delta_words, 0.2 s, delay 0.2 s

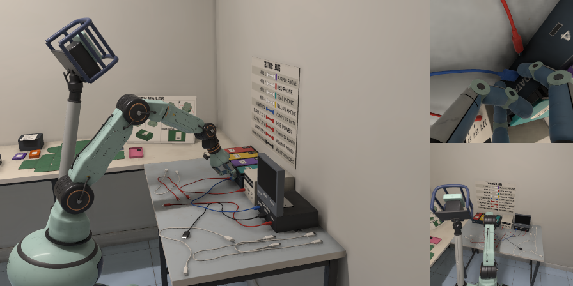R 50 682 1641, 41 91 10, 88 -42 23, 37, tips 0 28 101, 20 22 147, -20 9 146. Base. Camera 710, -1 30 95, 100 2 0

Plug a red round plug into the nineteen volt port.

R left 2 up 7 tipaway 0 close 7t500477523i509494490m492507488
